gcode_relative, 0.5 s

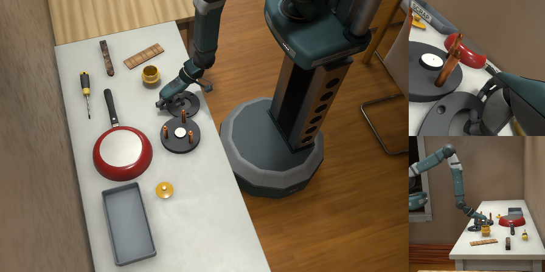R 552 43 3, 13 8 -99, 99 -5 13, 15, tips 17 25 107, 17 66 108, 6 44 69. Base. Camera 793 875 1293, -21 -46 -87, -92 39 2

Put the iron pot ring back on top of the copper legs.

G91 G1 X-2.4 Y-5.6 Z25.7 A-4.2 B4.1 C3.9 S0.7
M100 (thumb) -0.2 -1.5 -0.3
M100 (index) 0.0 1.2 0.3
M100 (middle) -0.1 0.1 -5.3
